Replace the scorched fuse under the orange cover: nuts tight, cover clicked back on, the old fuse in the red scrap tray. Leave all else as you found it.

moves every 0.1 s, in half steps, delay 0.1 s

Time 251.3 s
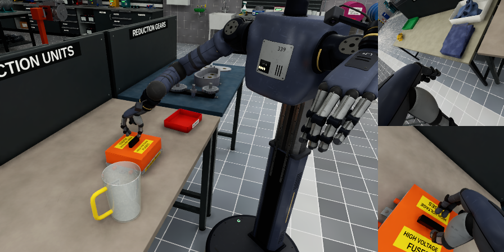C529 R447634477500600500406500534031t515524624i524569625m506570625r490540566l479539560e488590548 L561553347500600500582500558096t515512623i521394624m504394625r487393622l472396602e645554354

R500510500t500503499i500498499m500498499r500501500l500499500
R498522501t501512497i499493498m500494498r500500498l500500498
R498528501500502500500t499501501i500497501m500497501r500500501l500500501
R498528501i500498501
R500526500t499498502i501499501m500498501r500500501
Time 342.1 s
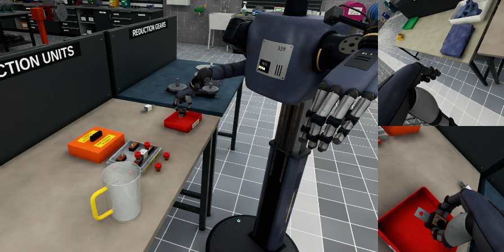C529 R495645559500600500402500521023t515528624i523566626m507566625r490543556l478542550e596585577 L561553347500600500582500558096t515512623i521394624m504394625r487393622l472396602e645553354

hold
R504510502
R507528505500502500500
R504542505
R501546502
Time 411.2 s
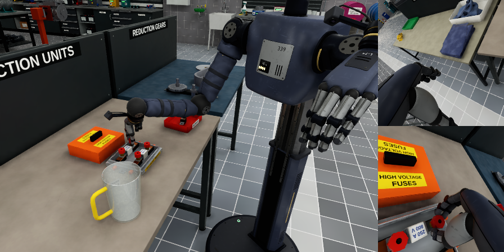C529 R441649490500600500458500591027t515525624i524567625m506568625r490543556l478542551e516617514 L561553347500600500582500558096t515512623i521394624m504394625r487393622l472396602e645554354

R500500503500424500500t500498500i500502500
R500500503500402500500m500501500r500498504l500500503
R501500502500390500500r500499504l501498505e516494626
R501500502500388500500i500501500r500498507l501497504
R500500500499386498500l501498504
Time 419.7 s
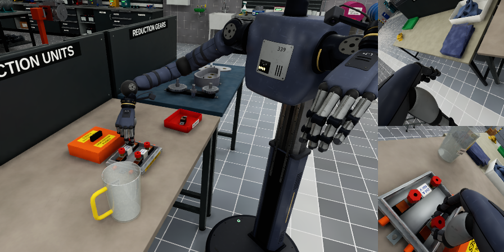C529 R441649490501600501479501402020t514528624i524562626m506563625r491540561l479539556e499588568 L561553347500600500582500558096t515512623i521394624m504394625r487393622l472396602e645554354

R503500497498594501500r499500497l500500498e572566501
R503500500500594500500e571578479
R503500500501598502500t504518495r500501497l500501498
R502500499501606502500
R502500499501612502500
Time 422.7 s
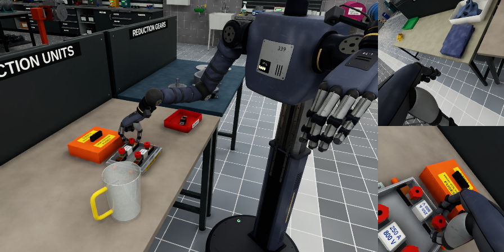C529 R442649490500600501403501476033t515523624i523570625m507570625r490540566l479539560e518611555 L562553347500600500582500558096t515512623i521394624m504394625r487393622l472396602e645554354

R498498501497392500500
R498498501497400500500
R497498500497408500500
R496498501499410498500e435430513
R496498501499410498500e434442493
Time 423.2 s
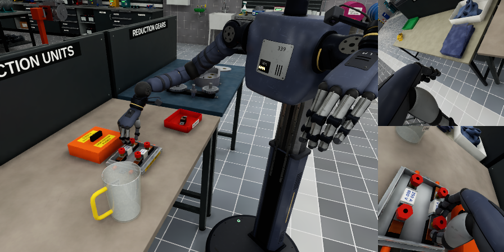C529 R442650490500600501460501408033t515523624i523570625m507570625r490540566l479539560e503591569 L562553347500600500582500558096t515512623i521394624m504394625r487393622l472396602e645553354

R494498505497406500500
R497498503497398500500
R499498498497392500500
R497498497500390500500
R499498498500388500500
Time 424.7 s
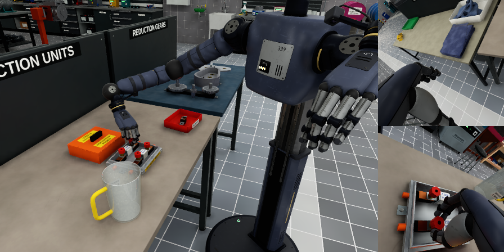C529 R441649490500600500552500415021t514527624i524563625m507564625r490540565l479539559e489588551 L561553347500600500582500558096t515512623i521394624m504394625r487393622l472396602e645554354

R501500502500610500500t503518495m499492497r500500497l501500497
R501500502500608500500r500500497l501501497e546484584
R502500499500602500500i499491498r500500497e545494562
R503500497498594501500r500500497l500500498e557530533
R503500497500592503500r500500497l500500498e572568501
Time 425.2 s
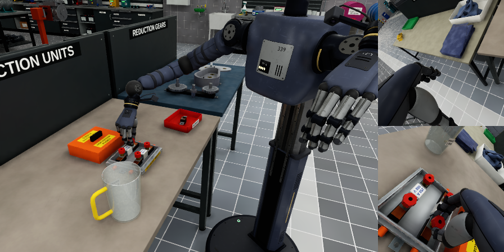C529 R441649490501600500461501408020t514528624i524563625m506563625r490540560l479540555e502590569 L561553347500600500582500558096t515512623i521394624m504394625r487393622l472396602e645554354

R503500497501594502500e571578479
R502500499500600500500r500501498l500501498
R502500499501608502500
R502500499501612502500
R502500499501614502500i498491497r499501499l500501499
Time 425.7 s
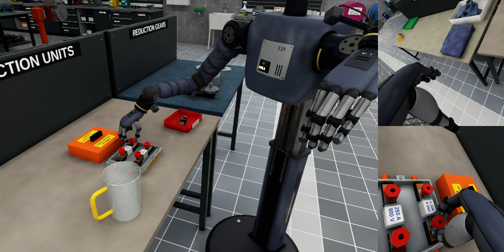C529 R441650490501600500403501476020t514528624i524563626m506564625r490541558l479540552e518610556 L561553347500600500582500558096t515512623i521394624m504394625r487393622l472396602e645553354

R502500499501614502500
R502500499503614500500
R502500499502614499500r500501499l500501499
R500500497502614499500e476502376
R500498497503602500500
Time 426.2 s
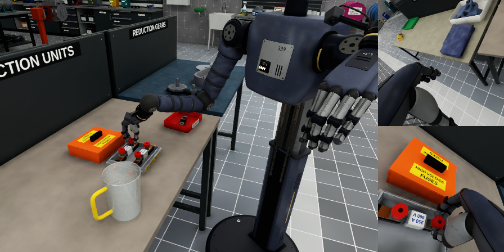C529 R441650490500600499430501572020t515528624i524563626m506563625r490542556l478542551e519619523 L562553347500600500582500558096t515512623i521394624m504394625r487393622l472396602e645554354

R502498499503578500500e471484422
R502498499502550499500t502508498i499495498m500496498
R502496499502524499500t500499500i500499500m500499500
Rt500498500i500501500m500501500
Rt500497500i500503500m500503500
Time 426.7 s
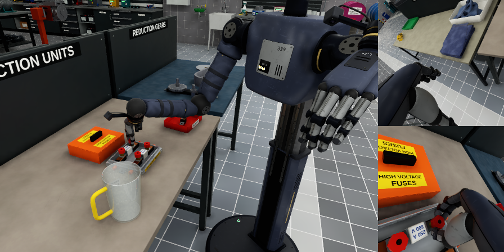C529 R441649490500600500464500593023t515527624i524564626m506565626r490542556l478542551e515616512 L561553347500600500582500558096t515512623i521394624m504394625r487393622l472396602e645554354

Rt500497500i500504500m500504500
Rt500497500i500506500m500505500r500499502l500499501
Rr500497503l501498505
Rt500499500i499502500r500499506l500499503
R498500501500488500500l501498505
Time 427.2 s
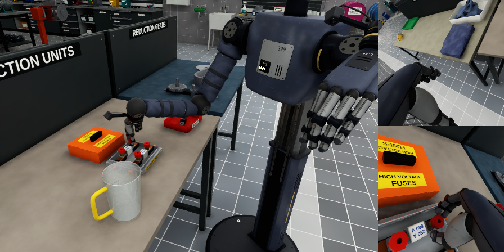C529 R441649490500600500464500593032t515523624i524571626m506570626r490540560l478540555e515616512 L562553347500600500582500558096t515512623i521394624m504394625r487393622l472396602e645554354

R500500500500466500500r500499503l501499504
R501500502500436500500r500500502l501499504
R500500503498410501500r500500502l500500502e522512600
R500500503498394501500r500500502
R501500502500388500500r500500502l500500501
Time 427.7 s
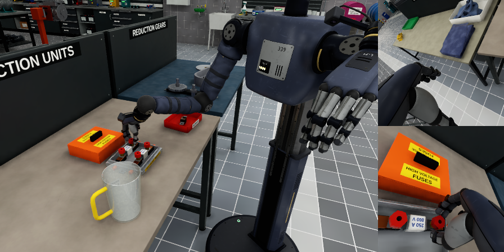C529 R441649490500600500416500554032t515523624i523570626m506570626r490540564l478539559e520619531 L562553347500600500582500558096t515512623i521394624m504394625r487393622l472396602e645554354

R500500500500388500500e500470629
R500500500499388498500
R502500499499388498500
R500498500497388500500
R500500500497392500500
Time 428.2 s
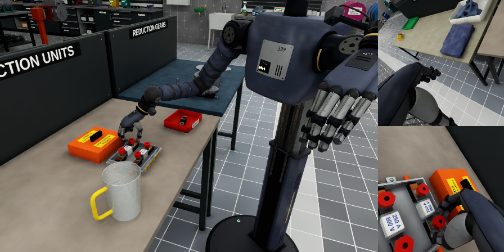C529 R442650490500600501411501455032t515523624i523570626m506570626r490540566l479539560e515605562 L562553347500600500582500558096t515512623i521394624m504394625r487393622l472396602e645554354

R498500501497402500500
R497498503497408500500
R496498501499410498500e437432509
R496498501499410498500e437446488
R494496502499406498500
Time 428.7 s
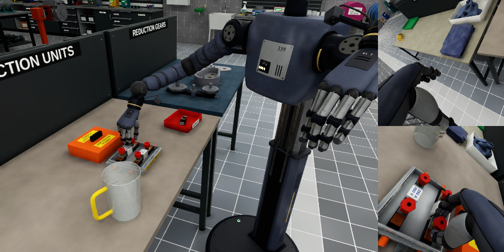C529 R442650490500600502477502403032t515523624i523570626m506570626r490540566l479539560e499587568 L562553347500600500582500558096t515512623i521394624m504394625r487393622l472396602e645554354

R497496503497398500500
R499498498497392500500
R499500498499388498500
R499498498500388500500
R499498498500388500500
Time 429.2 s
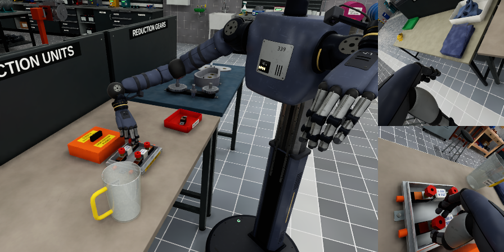C529 R441650490500600499569500427032t515523624i523570626m506570626r490540566l479539560e486587547 L561553347500600500582500558096t515512623i521394624m504394625r487393622l472396602e645554354

R500498500503400500500t500505500i500494499m501494499
R498498501503422500500
Ri500494500m500495500
R500500500500512500500t500499500i500496500m500496500
R501500502500556500500i500501500m500496500
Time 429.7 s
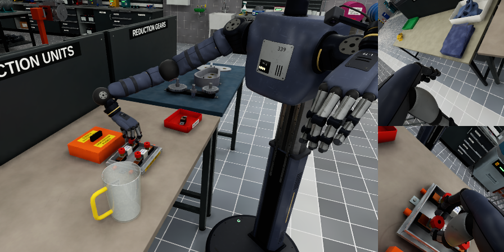C529 R441649490500600500595500468024t515526624i524564626m506564625r490540566l479539560e481584533 L561553347500600500582500558096t515512623i521394624m504394625r487393622l472396602e645554354

R501500502501590502500m500495500e529516583
R500500503501606502500t500505499i500498499m500499499
R500500503500612500500t501511498i499494499m499496498r500501498l500500498
R500500503499612498500t502517496i499491498m499493497r500500497l501500497
R500500503500610500500t503517495i499492498m499491496
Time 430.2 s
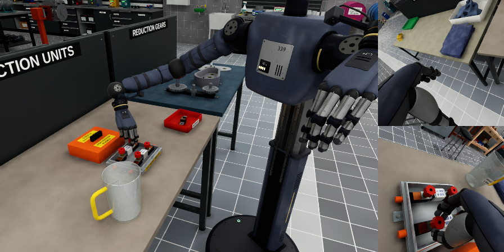C529 R441650490500600501532501405021t514527624i523563625m506563625r490540564l479539558e492588557 L561553347500600500582500558096t515512623i521394624m504394625r487393622l472396602e645554354

R501502502500606500500i499492498r500500497l501501497
R503500500498598501500t502516496i499491498r500500497e545496559
R503500497498592501500l500500498e554528533
R503500497498592501500r500500497l500500498e568564503
R503500500500594500500e568576481
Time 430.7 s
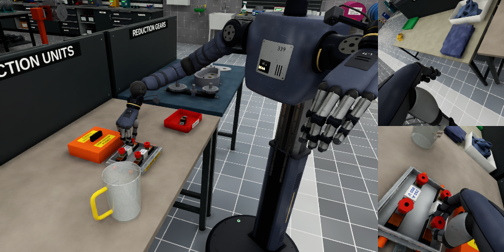C529 R441650490501600500446500416020t513527624i524562625m505563625r490540560l479540554e506593569 L561553348500600500582500558096t515512623i521394624m504394625r487393622l472396602e645554354

R503500500501598502500t504516496r500501497l500501498
R502500499501606502500
R502500499501612502500
R502500499501614502500t504516496r500501499l500501498
R502500499503614500500
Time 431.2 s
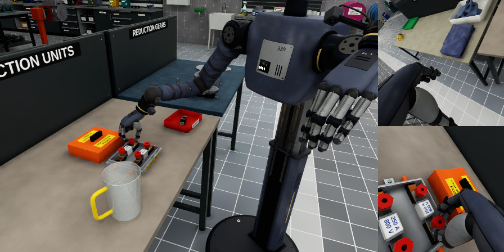C529 R441650490500600499400500497020t514528624i524562626m505563625r490541557l478541552e519613551 L561553347500600500582500558096t515512623i521394624m504394625r487393622l472396602e645554354

R502500499502614499500
R502500499502614499500i498491497m500491497r499501499
R502500499503614500500e479502376
R503500497503602500500
R503500497503578500500e471484422
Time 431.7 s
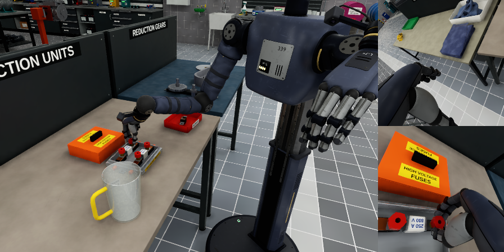C529 R441650490500600499444500583020t515528624i524563625m505563625r490542556l478542551e518618519 L561553347500600500582500558096t515512623i521394624m504394625r487393622l472396602e645553354

R503498497502550499500t501508498i499495498m500496498
R500498497502522499500t500499500i500499500m500499500
Rt500498500i500501500m500501500
R502498499t500497500i500502500m500502500
R502498499500500500500t500496500i500503500m500503500
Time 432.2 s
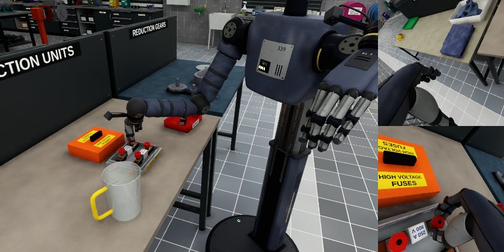C529 R441649490500600500464500593024t515526624i524565626m505565626r490542556l478542551e515616513 L562553347500600500582500558096t515512623i521394624m504394625r487393622l472396602e645553354

Ri500506500m500505500r500499502l500499501
Rt500498500i500506499m500505499r501497503l501497503
Ri500503500m501503500r500499506l501498505
R500500500500488500500m501501500r500499504
R500500500500466500500t501500500r500500503
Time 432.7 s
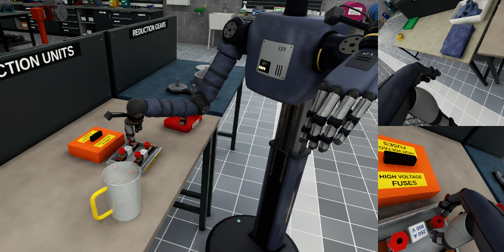C529 R441649490500600500461500592033t514523624i524571626m506570626r490540561l479539555e515616513 L562553347500600500582500558096t515512623i521394624m504394625r487393622l472396602e645553354

R500500503500438500500r500500502l500501503
R500500503500410500500r500500502
R501500502500394500500r500500502l500500502e519502621
R501500502500390500500r500500502l500500501
R500500500499388498500r500500502
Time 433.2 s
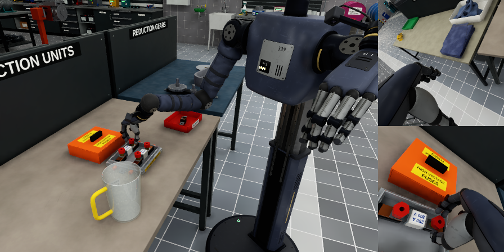C529 R441649490500600501406500535033t515523624i524571626m506570626r490540564l478540558e519617538 L562553347500600500582500558096t515512623i521394624m504394625r487393622l472396602e645554354

R500500500497388500500r500500502l500500501e489452625
R500500500497388500500
R502500499497388500500
R500498500497392500500l501499501
R500498503497402500500
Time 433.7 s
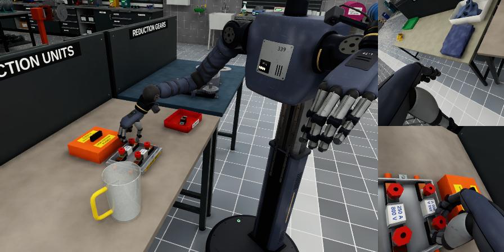C529 R442650490500600501422501438033t515523624i524570626m507570626r490540566l478540559e511600566 L562553347500600500582500558096t515512623i521394624m504394625r487393622l472396602e645554354

R497498503497410500500
R494500502499414498500
R494498502499414498500
R497498500499410498500
R499498498497398500500
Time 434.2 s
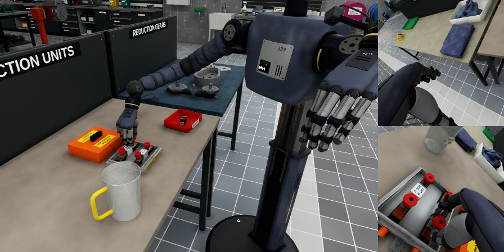C529 R441650490500600501492501400033t515523624i524570626m507570626r490540566l479539560e498589565 L562553347500600500582500558096t515512623i521394624m504394625r487393622l472396602e645554354

R499498498497390500500
R499498498498388501500
R499500498500388500500
R500500500502388499500e443472396
R500498500503398500500t500505500i500494500m500494500
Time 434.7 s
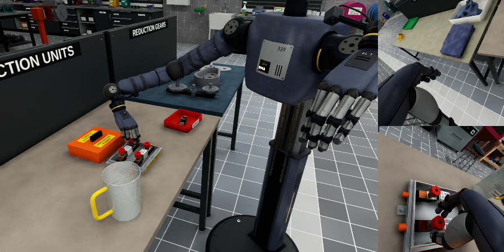C529 R441650490500600499581499441033t515523624i524570626m507570626r490540566l479539560e484587541 L561553347500600500582500558096t515512623i521394624m504394625r487393622l472396602e645554354

R498496501501418502500
R500498503501456502500t500505500i500493500m500494500
R500500503503508500500t499499500i500493500m500494500
R501502502502552499500i500493500m500494500
R501502502500586500500t500503499i499497499m500498499
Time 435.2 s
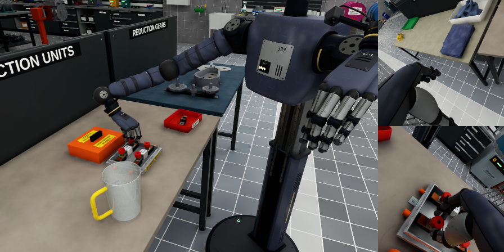C529 R442649490501600500591500458023t515525625i524562626m507562626r490540566l479539560e482585536 L562553347500600500582500558096t515512623i521394624m504394625r487393622l472396602e645554354

R498502501501606502500t502512498i499496498m500497498r500500498l500500498
R497502503500614500500t503519495i498495497m499495497r500500497l500500497e552512608
R500502503498614501500t503520495i499492498m499493497l501500497
R501500502498610501500i498491497m499491497r500500497l501501497
R501500502500606500500i498490497r500500497
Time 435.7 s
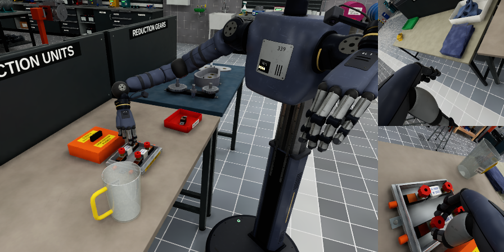C529 R441650490500600501514501401020t515528624i524563626m506563625r490540563l479539557e494588561 L561553347500600500582500558096t515512623i521394624m504394625r487393622l472396602e645553354

R503502500500600500500m500491496l500500498e548500559
R504502499498596501500r500500497l500500498e560534533
R503502497498594501500e572570501
R503502500500594500500i499490497r500501497l500501498e571578479
R503500500500600500500
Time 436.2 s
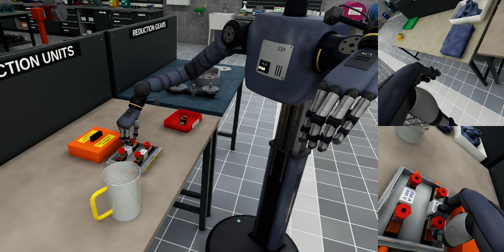C529 R441650490501600500433501426020t514528624i524562626m506563625r490540559l479540554e510598567 L561553348500600500582500558096t515512623i521394624m504394625r487393622l472396602e645554354

R502502499501608502500
R502500499501612502500t504517495r499501498l500501498
R502500499501614502500
R502500499501614502500
R502500499501614502500r500502499
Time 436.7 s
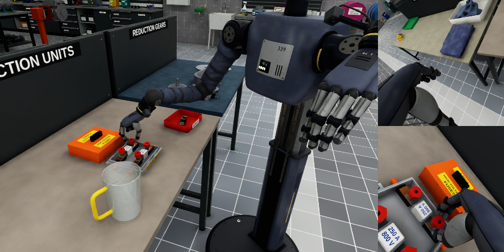C529 R441650490500600500402500517020t515528624i524562626m506563625r490541556l478541551e521617543 L561553347500600500582500558096t515512623i521394624m504394625r487393622l472396602e645554354

R502500499500614500500
R503500497502614499500e476500379
R502500496503602500500
R500500497503580500500
R500498497500550500500t501509498i499495499m500495499
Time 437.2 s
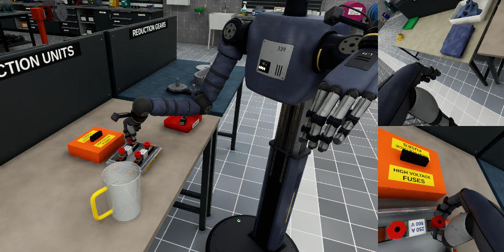C529 R441650490500600500455500589020t515528624i524563626m506563625r490543556l478541551e517617514 L561553347500600500582500558096t515512623i521394624m504394625r487393622l472396602e645554354

R500498497500522500500t501500500i500501500m500499500
Rt500498500i500501500m500501500
Rt500497500i500502500m500502499
Rt500496500i500503500m500503499
Rt500496500i500507499m500505499r500499502l500499501
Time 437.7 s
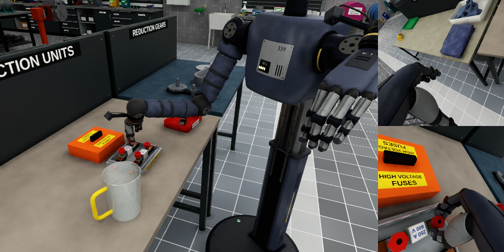C529 R441650490500600500464500593026t515525624i524566626m506566625r490543556l478541551e516617511 L562553347500600500582500558096t515512623i521394624m504394625r487393622l472396602e645554354

R500498500t500498500i499505499m500505500r500497503l501497503
Rm500503500r500498506l500498505
R501500502500488500500r500499504
R501500502500466500500i500499500l500500502
R500500503500438500500r500501504l501501503e516512568
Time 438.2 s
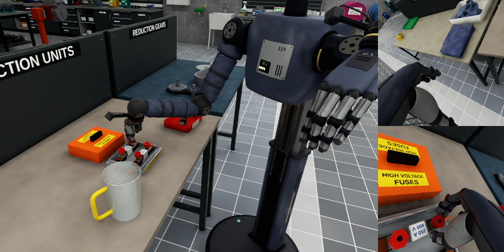C529 R441650490500600500453500588033t515523624i523571625m506571625r490540561l478539556e517618514 L561553347500600500582500558096t515512623i521394624m504394625r487393622l472396602e645554354

R500500503500412500500
R501500502500394500500
R500500500500388500500r500500502l500500502e513488629
R500500500498388501500r500499501
R500500500497388500500
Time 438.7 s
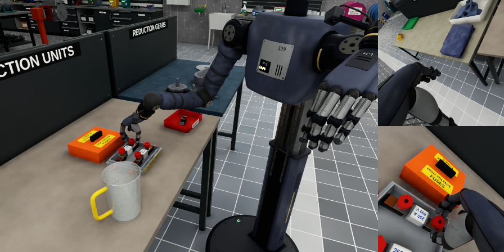C529 R441650490500600501401500516032t515523624i524570625m506571625r490541566l479540559e520616544 L562553347500600500582500558096t515512623i521394624m504394625r487393622l472396602e645553354

R502498499497388500500
R500498500497388500500
R500500500497392500500
R498498501497402500500
R497498503497408500500
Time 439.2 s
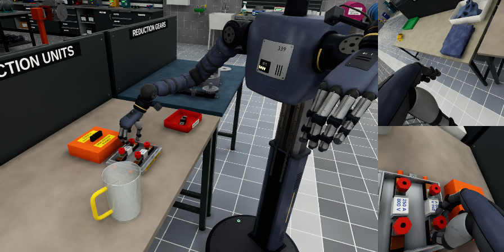C529 R442650490500600501433501426032t515523624i524570625m506571625r490540566l478540560e509597568 L562553348500600500582500558096t515512623i521394624m504394625r487393622l472396602e645553354

R496498501499408498500e434430512
R496498501499408498500e436446489
R494496502497406500500
R497498500497398500500
R499498498497392500500
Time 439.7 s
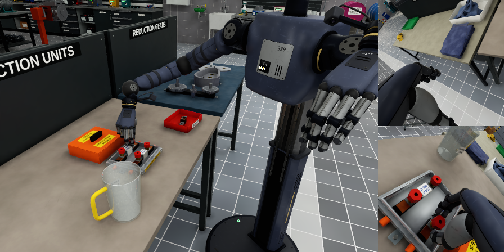C529 R441650490500600501514501401032t515523624i524570625m506571625r490540566l478540560e494588562 L561553347500600500582500558096t515512623i521394624m504394625r487393622l472396602e645554354

R499498498500390500500
R499498498500388500500
R499498498500388500500
R500498500502400499500t500505500i500496500m500495500
R498498501503422500500
